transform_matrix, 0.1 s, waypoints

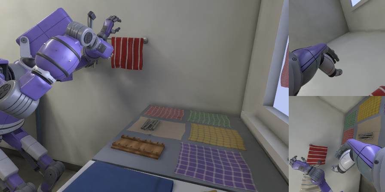R 468 68 1187, -57 82 4, 71 52 -48, 30, tips 15 24 124, 20 69 125, 4 69 125, -12 70 121. L 381 441 1342, 26 93 26, -16 31 -94, 30, tips 15 -25 124, 21 -69 125, 4 -69 125, -12 -70 122. Base. Camera 899 -728 1157, -26 94 -21, 96 27 6
right matrix: 0.415 0.705 -0.575 0.468 0.250 0.519 0.817 0.068 0.875 -0.483 0.039 1.187; gripper: 0.030; thumb: 0.015 0.024 0.124; index: 0.020 0.069 0.125; middle: 0.004 0.069 0.125; ring: -0.012 0.070 0.121
left matrix: 0.953 -0.156 0.259 0.381 -0.203 0.308 0.930 0.441 -0.225 -0.939 0.262 1.342; gripper: 0.030; thumb: 0.015 -0.025 0.124; index: 0.021 -0.069 0.125; middle: 0.004 -0.069 0.125; ring: -0.012 -0.070 0.122
base: 0.000 0.000 0.000

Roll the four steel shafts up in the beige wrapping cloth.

right matrix: 0.416 0.705 -0.575 0.469 0.250 0.519 0.817 0.067 0.875 -0.483 0.040 1.186; gripper: 0.029; thumb: 0.015 0.025 0.124
left matrix: 0.983 -0.097 0.156 0.359 -0.111 0.365 0.924 0.445 -0.146 -0.926 0.348 1.347; thumb: 0.015 -0.024 0.125
base: 0.000 -0.001 0.000
